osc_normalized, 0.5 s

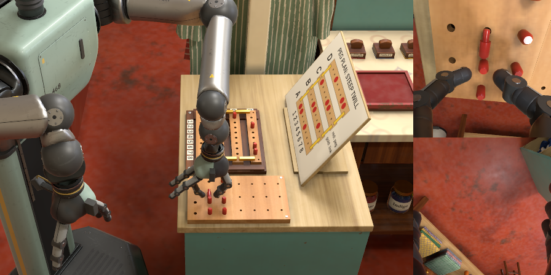R 421 -383 282, 0 0 -100, 0 100 0, 126, tips 0 -75 145, 23 74 147, 0 74 147, -23 74 147. L 515 51 38, -3 -1 -100, 89 46 -4, 21, tips 0 20 145, 23 -103 129, 0 -19 146, -23 -102 129. Base. Camera 1007 -999 1300, -32 67 -67, 90 44 1

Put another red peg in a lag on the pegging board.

[0.000, 0.000, 0.000, 0.000, 0.000, 0.000, -1.00, 0.000, 0.000, 0.000, 0.000, 0.000, 0.000, 0.000, 0.000, 0.000, 0.000, 0.000, 0.000, -0.004, -0.001, -0.086, 0.000, 0.000, 0.000, 0.86, 0.000, -0.037, -0.002, 0.000, 0.000, 0.000, 0.000, 0.051, 0.001, 0.000, 0.000, 0.000, 0.000, 0.000, 0.000]
